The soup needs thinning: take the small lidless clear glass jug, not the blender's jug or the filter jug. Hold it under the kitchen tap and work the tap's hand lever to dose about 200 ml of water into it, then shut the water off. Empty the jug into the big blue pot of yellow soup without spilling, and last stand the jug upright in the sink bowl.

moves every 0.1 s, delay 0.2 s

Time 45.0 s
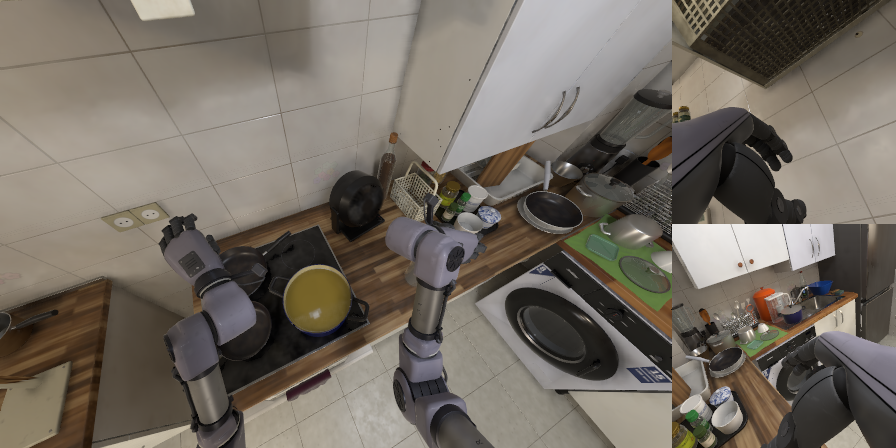C554 R576619332535564568589500454096t515488623i526605624m505606625r484606622l460602603e543642249 L421605323456547577545585474041t515481625i523425626m505425625r487424622l466424609e447652213 E495554

R500521500e500521500 L500521500e499521500
R500520500e500521501 L500519500e499521501
R500521500e500521501 L500520500e499521501
R500521500e500521500 L500521500e500521500
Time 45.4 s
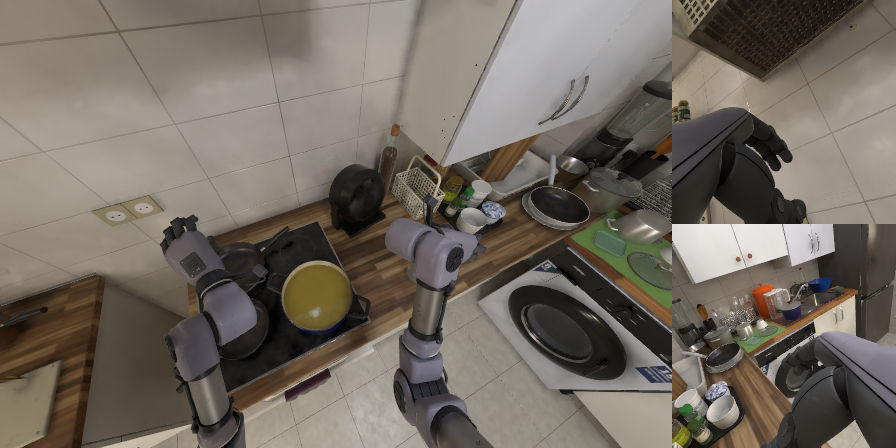C554 R576619332535564568589500454096t515488623i526605624m505606625r484606622l460602603e543642248 L422605323456547577545585474041t515481625i523425626m505425625r487424622l466424609e448653213 E495554

R500521500e500521500 L500521500e500521500
R500520500e500521501 L500520500e499521501
R500520500e500521501 L500520500e499521500
R500522500e500522500 L500522500e500522499
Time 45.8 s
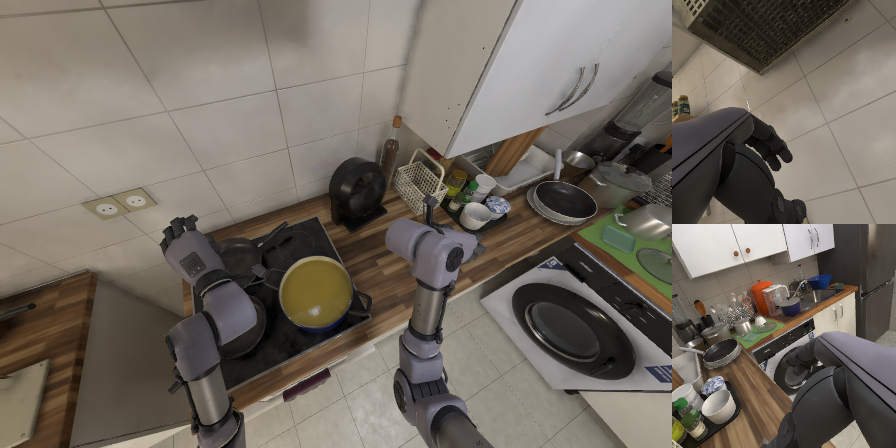C554 R576619332535564568589500454096t515488623i526605624m505606625r484606622l460602603e543642248 L421605323456547577545585474041t515481625i523425626m505425625r487424622l466424609e448653213 E495554

R500521500e500521500 L500522500e500522500
R500521500e500521500 L500521500e500521500
R500521500e500521500 L500521500e500521500
R500522500e500522500 L500522500e500522499
